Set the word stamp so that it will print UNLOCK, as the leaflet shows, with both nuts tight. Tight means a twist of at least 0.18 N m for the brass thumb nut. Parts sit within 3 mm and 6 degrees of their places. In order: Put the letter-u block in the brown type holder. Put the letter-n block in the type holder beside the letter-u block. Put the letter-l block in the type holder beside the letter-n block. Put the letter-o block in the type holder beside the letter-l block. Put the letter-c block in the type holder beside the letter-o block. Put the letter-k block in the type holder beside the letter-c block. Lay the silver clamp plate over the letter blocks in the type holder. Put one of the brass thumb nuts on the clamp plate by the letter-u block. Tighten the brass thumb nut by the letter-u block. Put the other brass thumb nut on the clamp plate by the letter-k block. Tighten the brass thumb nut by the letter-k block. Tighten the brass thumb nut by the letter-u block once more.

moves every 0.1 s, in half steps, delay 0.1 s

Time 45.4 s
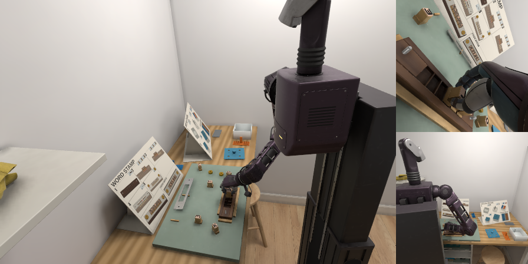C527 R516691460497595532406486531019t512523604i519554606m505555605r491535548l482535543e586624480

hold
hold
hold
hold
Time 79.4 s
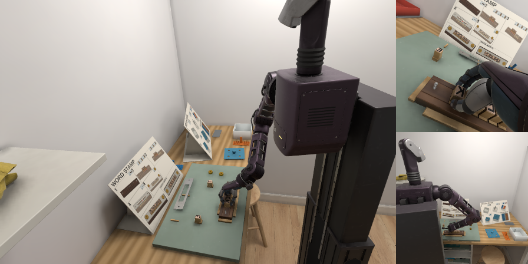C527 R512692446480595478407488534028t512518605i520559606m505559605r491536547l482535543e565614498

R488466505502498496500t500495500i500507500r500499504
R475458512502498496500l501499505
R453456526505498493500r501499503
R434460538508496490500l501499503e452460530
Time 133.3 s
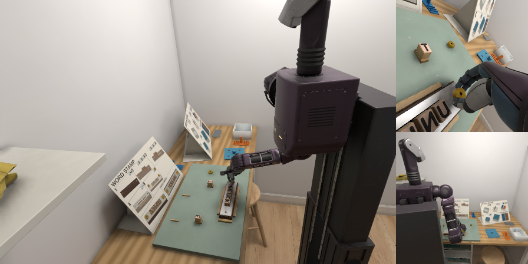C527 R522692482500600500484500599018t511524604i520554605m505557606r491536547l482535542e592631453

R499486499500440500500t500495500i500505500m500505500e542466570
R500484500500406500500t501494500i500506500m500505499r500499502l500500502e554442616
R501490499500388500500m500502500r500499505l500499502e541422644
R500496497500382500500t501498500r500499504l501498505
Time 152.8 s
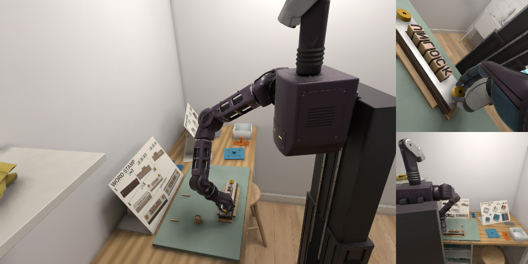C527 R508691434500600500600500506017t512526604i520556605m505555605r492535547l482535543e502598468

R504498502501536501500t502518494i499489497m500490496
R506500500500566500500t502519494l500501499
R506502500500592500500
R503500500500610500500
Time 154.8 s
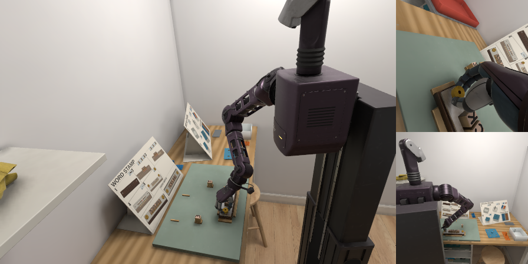C527 R509692434500600500400500492017t513525604i520555604m505554605r492536547l481536542e531610491

R499498496501546501500
R499498496501530501500e518522487
R498498491499526501500e546532491
R496498490499528501500e597550490
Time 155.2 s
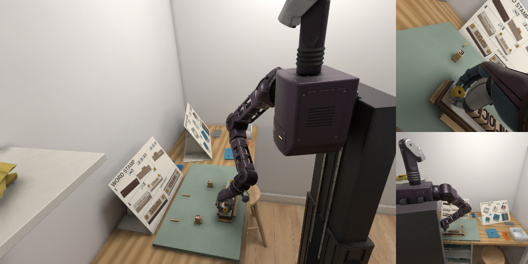C527 R508692434500600500403500524017t513525604i520555605m505554605r492536547l481536542e536616488

R498496491499528501500e628560478
R497496494501528501500e629556461
R496498496501532501500e628554438
R495498494500542503500e631552400
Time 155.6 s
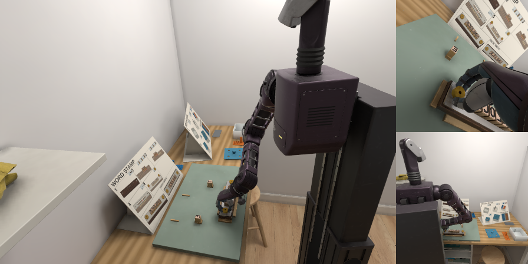C527 R508692434501600500410501543017t511525604i520555604m505554605r492536547l481536542e561627480

R497498497500554503500t507521493e625546367
R497498500501558501500e598532349
R499498499503546500500e560518378
R499498499501524501500
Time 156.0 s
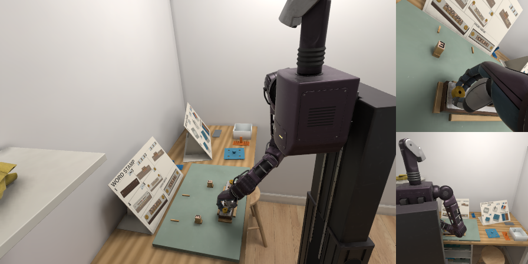C527 R508692434500600499431501573017t513525604i520555605m505554605r492536547l481536542e580634454

R497500500501508501500
hold
hold
Rt501516495i499492498m500494498e503498492
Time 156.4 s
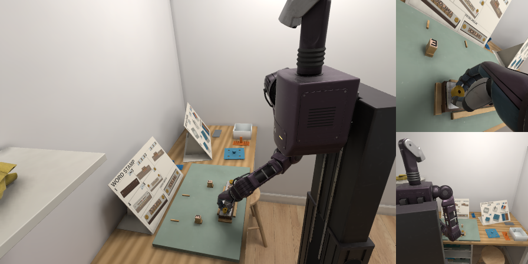C527 R509692434500600500436500577017t515525605i520556605m505553605r492536547l481536542e581635451

R494498497500496500500t500505498i500497499m500498499e509498489
R496494498500488500500t500499500i500501500m500501500e515498492
R497490497500476500500t500497500i500504500m500503500
R497486497500444500500t500496500i500505500m500505500e520488552
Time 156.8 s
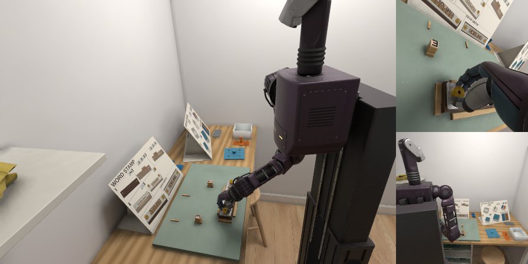C527 R508691434500600500432500574020t514523605i520557605m505554605r492536547l481536542e583634451

R497484497500410500500e515478594
R500490500500392500500t500497500i500499500e494466630
R501496499500388500500t499497500i500499500m500502500r500500501l500499501e463456647
R500500497500386500500t499498500r500498505l500499503
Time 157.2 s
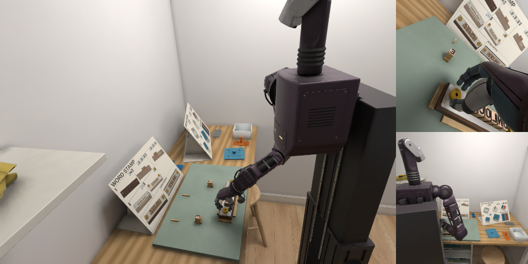C527 R508689434500600501402500521027t514520605i520560605m505559605r492536547l481536542e582628474

R499500496499386499500i500501501r500499504l501498506
R500500497497386497500t499500500r500498506l501499503
R500500500497390497500l500500502
R501500504499398499500r500499504l500500501
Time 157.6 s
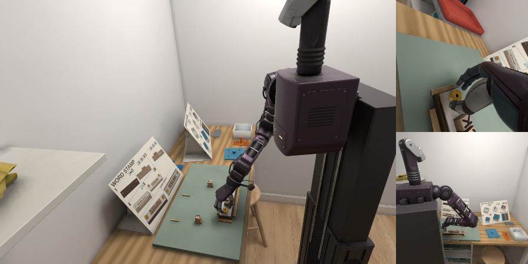C527 R508689433500600501418500443030t513518605i520560606m505560605r492534552l482534547e561615497

R500500506499410499500r500500502e382434537
R500500503499416499500r500500502l500500501
R499498499499422499500l500500501e377438501
R497498503501428499500l501499502
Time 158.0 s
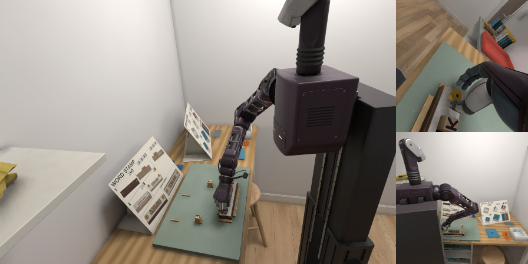C527 R509689434499600500468500405029t513518605i520560606m505560605r492534555l482534548e537603501

R497500506503428497500e411460476
R497500503501418499500l500500501
R502498496499406499500l500500501
R502496496499398499500
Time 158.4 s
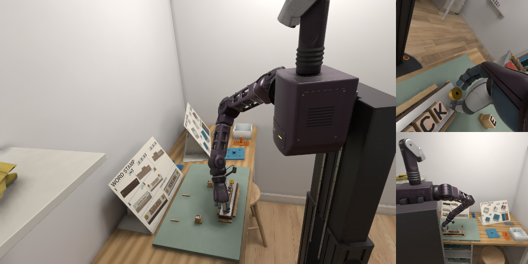C527 R508689434499600501522501402029t513518605i520560606m505560605r492534556l482533550e524599496

R500498497501392499500e442508442
R499500499501388499500
R497500497501386499500
R499502499501386499500e440498419
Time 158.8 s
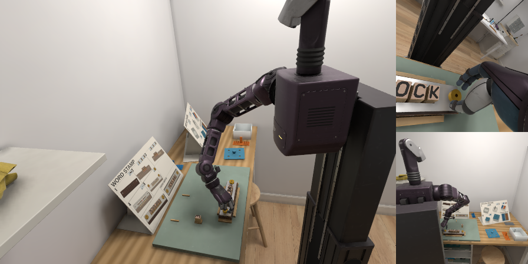C527 R508689434500600499583500444029t513518605i520560606m505560605r492534556l482533550e513601484

R499506499503386500500
R497510500503388500500e453498416
R499514499503392500500e466502420
R497510500504426502500
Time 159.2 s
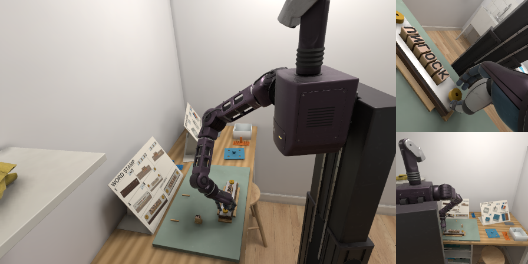C527 R508690434501600499598500520029t513518605i520560606m505560605r492534556l482533550e503600467

hold
R500500500501494501500
hold
hold
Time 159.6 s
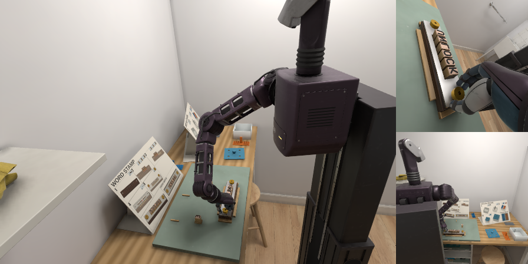C527 R508691434500600500591500542029t513518605i520560606m505560605r492534556l482533550e502600465

R501500499t500506500i500494500m500496501
R501500499500502500500
R501500499500504500500t500506500i499493500m500495500
R501500499500508500500t500500499i499493500m500494500
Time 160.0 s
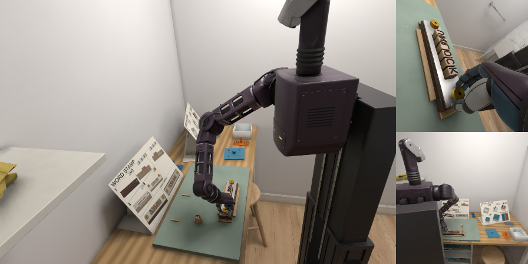C527 R508691434500600500591500541022t513522605i520555606m505557606r492534556l482533550e502601465

R501500499500520500500i500498499m500494499
R501500499501536501500t500507499i500496499m500498499
R500500497501568501500t501517496i499494497m500495497r500500498l500500498
R500500497500598500500t502524493i498490497m499492496e530502559
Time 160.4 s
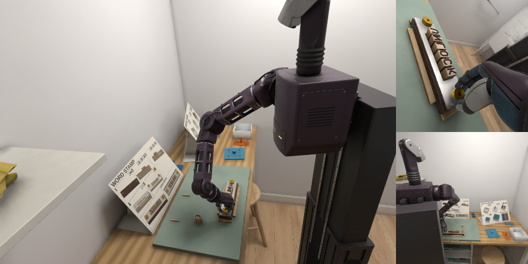C527 R508691434500600500597500523019t512522604i520553605m505555606r492534556l482533550e505601469

R501500499500614500500t502518494i498492497r500500497l501500498
R503500497499614501500i498491497l501500498
R502500496499614501500m500490496r500500498e554498578
R502500496499616501500t502518494r500500498l500500498
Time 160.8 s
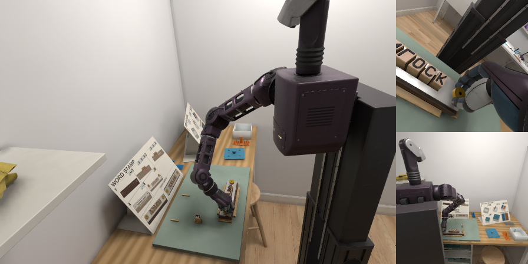C527 R508692435500600500585500447017t513524604i520553605m505555605r492534553l483533548e514601485

R502500496500616500500i499490497r500500498l500500498
R500500497500610500500t502520493r500500498e550486558
R500500497499586501500t502521493i498489497m500490496r500500498l500500498
R499500499499562501500t502523491m500489495r500500498e503480519
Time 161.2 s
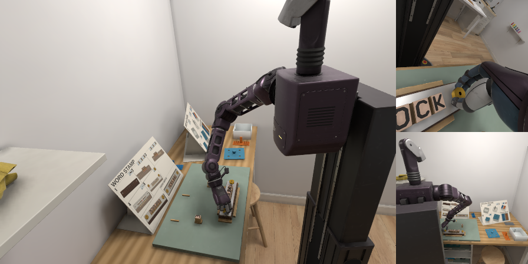C527 R508692434500600501521501402016t513524604i521552605m505555605r492533551l482533546e523599496

R499500499501548501500i497488496r500501498l500501498e494482508
R500500497500542500500t503524491m499488495
R500500494497542500500t503523492
R502500493499552499500e596548526
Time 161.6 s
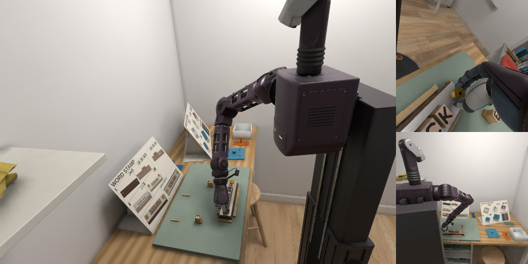C527 R509692434500600500488500401016t512524604i520552605m505554605r492534548l482534544e527599498

R500500494500564500500t503524491i498489496r499501499l500501499e618558520
R500500497501570501500e619556506
R499500496501578501500
R497500497501592501500
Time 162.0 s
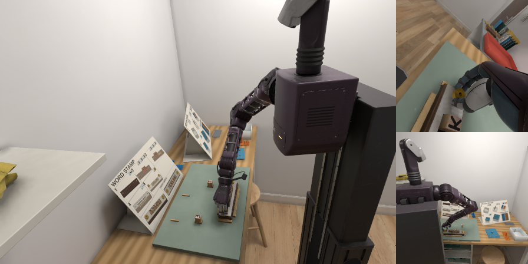C527 R509692434501600499447500415016t512524604i520551605m505554605r491535548l482535543e550610500

R497500497501602501500e637572440
R497500497501610501500t505525491i499491497m500490496r500501499
R496500498501616501500
R499500501503620500500e603562358
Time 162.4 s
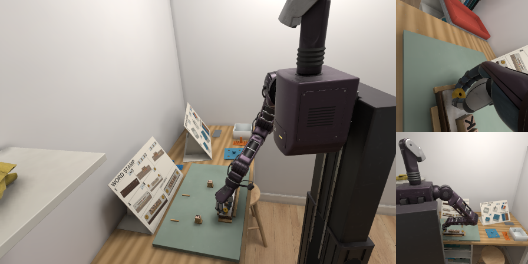C527 R508692434500600499404500471016t512524605i520551605m505554605r491535547l482535543e576625483

R500500500503620500500
R500502500503618500500e545538338
R500502500501606499500
R501500499501564499500
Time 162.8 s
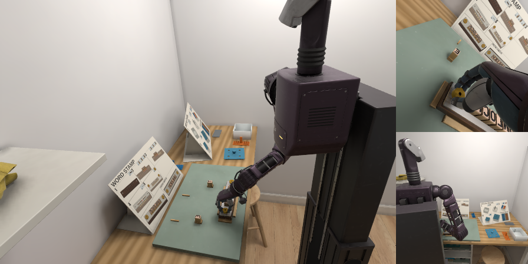C527 R508692434499600499414500551016t513524605i521552606m505554605r491536547l482535543e586633452

hold
R501500499501504499500i498489496m499488495
hold
Rt503522492i498490496m499490495
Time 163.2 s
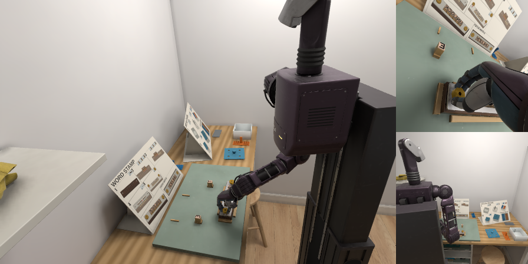C527 R508692434499600500425500566016t513524605i521552606m505554606r491536547l482535543e586633448

Rt501510497i499495498m500495498
R500500497501498499500t500499500i500501500m501500500
R500496500500492500500t500497500i500503500m501503500
R499492499500482500500t500496500i500504500m500504500
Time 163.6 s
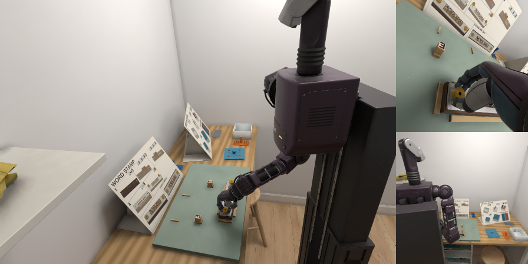C527 R508691434500600500423500564020t513522605i521554606m506556606r491536547l482535543e586633449

R500488497500454500500t500494500i500508500m500507500r500499502l500499501
R500486497500420500500i499507500m500504500r500498505l500498504e492480616
R500490500500398500500t499498500i499504500r500500504l500499503e470468651
R500496500499390499500r500499503l501499505
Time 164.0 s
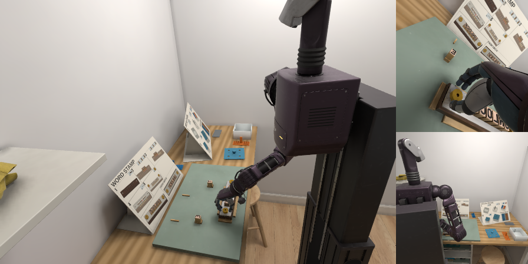C527 R508689434499600501402499521031t513517605i520561606m506561606r492534551l482533545e584630468

R499500499499388499500r500500502
R500500497499386499500t500501500l500499503
R500500497499390499500r500500502
R500498500499392499500l500500501
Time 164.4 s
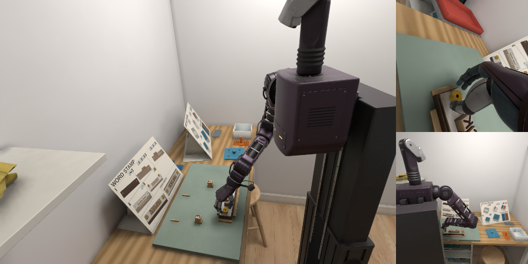C527 R508689433499600501416500445030t512518605i520561605m506561606r492534553l482532549e566618494

R498498504499398499500r500500502l501500501
R500500506500404497500e370430532
R498500504500412497500r500500502
R499498501499420499500e379440491
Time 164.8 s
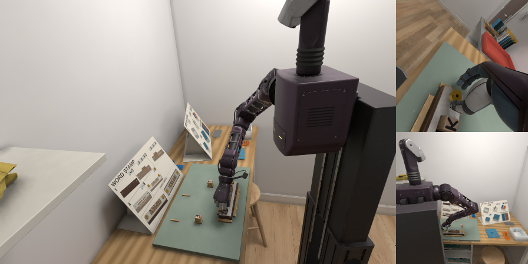C527 R509689433500600500470500405030t513518605i520561605m506561606r492534555l482532550e540605501

R494498505500424500500
R497498500501422499500
R500496497501408499500
R502496496499396499500
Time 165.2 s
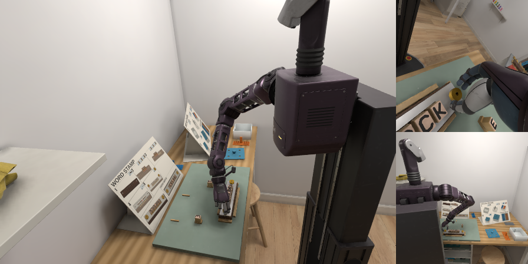C527 R508689435499600501526501403030t513518605i520561605m506561606r492534556l482532550e525599496

R499498496499390499500
R497498497500388497500e439506433
R497498497501388499500
R499500496501388499500e439496423
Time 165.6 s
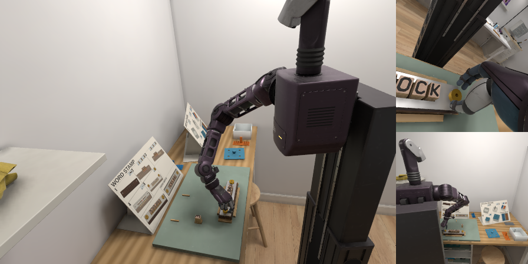C527 R508689434500600500586500449030t513518605i520561605m506561606r492534556l482532550e514601484

R500504497501388499500
R499508499503388500500e447494415
R499510499503388500500e453488413
R499510499501398501500e464490422
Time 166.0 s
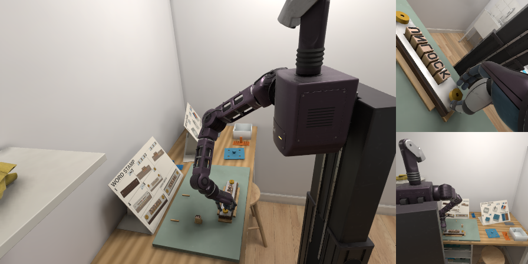C527 R508691434500600500597500525030t513518605i520561605m506561606r492534556l482532550e503600468

R497506497500436500500e481496452
hold
R500500500503496500500
hold
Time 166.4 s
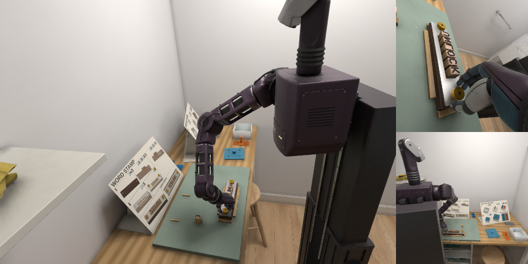C527 R508691434500600500586500551030t513518605i520561605m506561606r492534556l482532550e501600462

Rt500502500i500498500m500498500
Rt500505500i500494500m500494500
R500500497500502500500t500506500
R500500500500504500500t500505500i500494500m500494500
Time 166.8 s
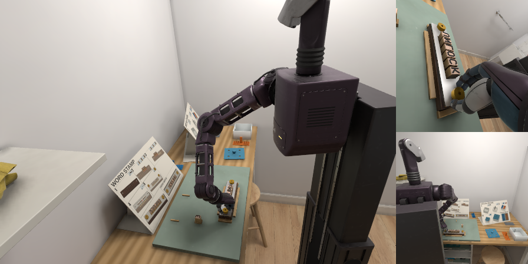C527 R508692434500600500586499551022t513522605i520556606m506557606r492534556l482532550e501600462

R500500500499506501500t500505500i500494500m500499500
R501500499500514500500t501506498i499496499m500496498r500500499
R501502499500528500500t502515495i499493497m499492496r500500498l500500498
R501502499500556500500t503521492i498491496m499489495
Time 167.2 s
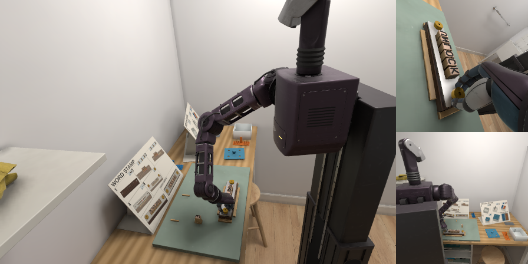C527 R508692434500600500591500541019t512523604i520554606m505555605r492534555l482532550e502600464

R501500499500586500500t503517494i499493497m499492497r500500497
R501500499500608500500t503516495i498492498l501500498e532502568
R504500499500616500500t503518494i498490497m500491497r500500498
R503498497501618501500t503520493i498489497m500490496r500500498l501501498
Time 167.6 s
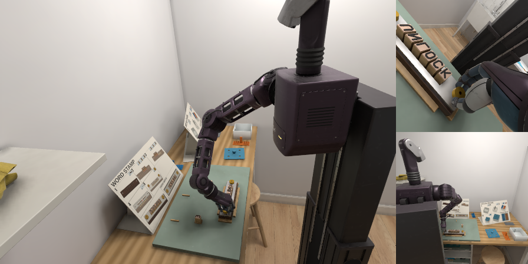C527 R508692434500600500596500474018t512524604i520554605m504555605r492534552l483533547e508601476

R503500497501616501500t503523492i498488496m500489496r500500498l500500498e553496579
R503500497499616501500r500500498
R503500497499616501500r500500498l500500498e558490569
R501498499499598501500i498488496r500500498
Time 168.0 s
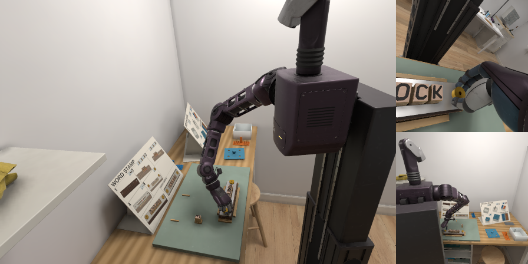C527 R508692434500600501547501412017t512525604i520554605m504554605r492534550l482533545e519600491

R500498497499570501500
R500500497499546501500
R500500497500538500500
R500500497500538500500t502515495i498491497m501492497r500501499l500501499e487482504
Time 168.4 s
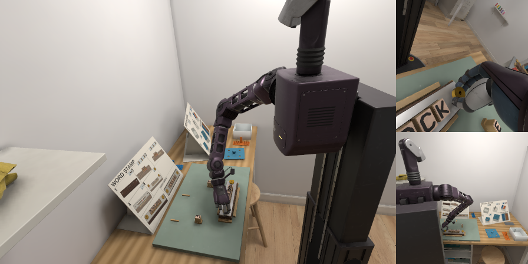C527 R508692434500600500507500400017t513525604i520554605m504554605r492534549l482533544e523598496

R503500494500538500500e505494509
R503500492500542500500e558526523
R503500494500550500500i499491498r499501499l500501500
R501500499500558500500t502521493i499492498
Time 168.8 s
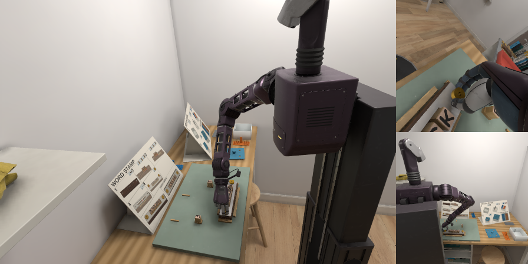C527 R508692434500600500477500403018t512523604i520553605m506553605r492535548l482534543e532602499

R501500499500560500500t503523492i499491497m499492497l500501500e600546509
R503500497501572501500t504525491i498490496m499490496r500501499e602548496
R500500494501592501500
R499500496501608501500t506524491e640572449
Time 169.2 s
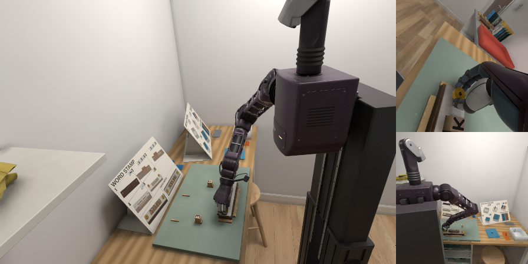C527 R508692434501600500433500426017t510523604i520552605m505553605r491536547l482535543e554613498

R500500497501616501500
R499500499501618501500
R499500499501620501500e607566371
R499500499501618501500
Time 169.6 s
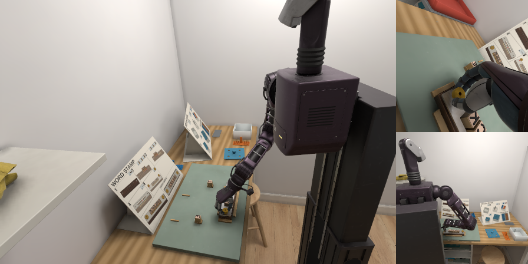C527 R508692434500600499400500498017t512524604i520553605m504554605r491536547l482535543e579627478

R500500500501618499500e545544354
R501500499501594499500
R501500499503550500500
hold
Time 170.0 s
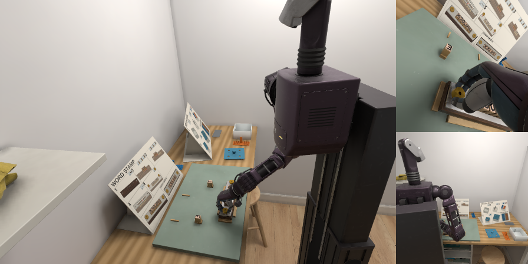C527 R508692434499600500418500557017t513524604i520554605m504554605r491536547l482535543e585633456

R501500499
Rt501516495i498491498m501493498
Rt501512496i499493498m501495498
Rt500504499i500497499m500498499
R500498497499496499500t500499500i500501500m499501500
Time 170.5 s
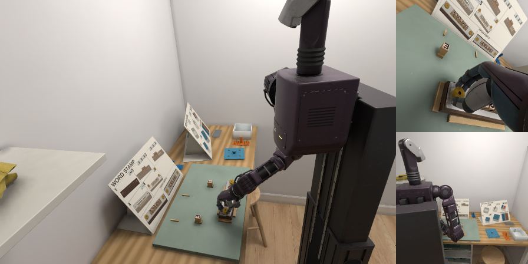C527 R508692434499600500418499558018t514524604i520555605m505554606r491536547l482535543e585633455

R500496497499490499500t500497500i500503500m499503500
R500492497500476500500t500495500i500505500m500505500e495494537
R499488499500442500500t499495500i499505500m500505500r500499503l500498502e487482584
R499486499500406500500i499503500m501504500l501498503e468464629
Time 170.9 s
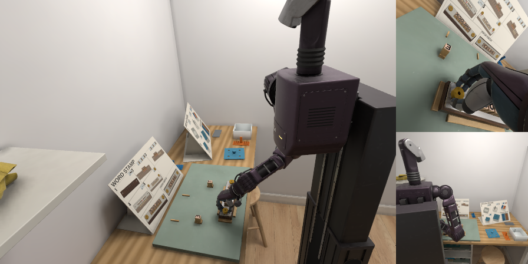C527 R508691434500600500412500547026t514520604i521559605m504558606r491536547l482535543e584631464

R499490499500388500500t499499500m501501500r500498506l500498505e443448646
R499496499500382500500r500499503l500500503
R500500497499380499500l500500502
R500500497499382499500r500500502l501500501
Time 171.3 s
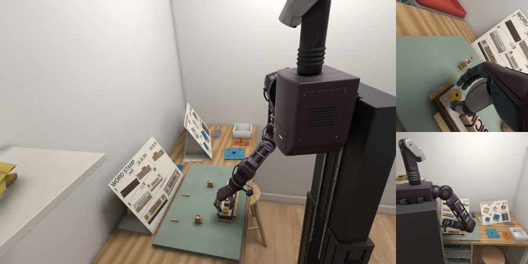C527 R508689434499600501404499471030t513518604i520561605m505561606r492534552l482533547e569620491

R501498501500390497500l500500501
R500498503500398497500l500500501e372428546
R498498504499408499500r500500502l500500501e383436523
R499498501497420497500l500500501e388444505
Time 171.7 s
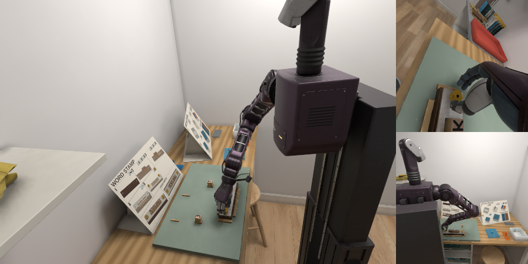C527 R509689434500600501451501413030t513518604i519561605m505560606r492534554l482533549e545607501

R499498501499426499500
R496500501501428499500l501500501
R494498503501424499500
R499498499499418499500
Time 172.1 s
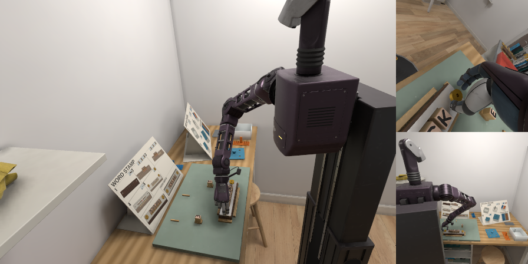C527 R508689435500600501501501400030t513518604i519561605m505560606r492534555l482533550e525598498

R502498496499408499500
R502504496500396500500
R499510496500386500500
R497514497501382499500e437512416
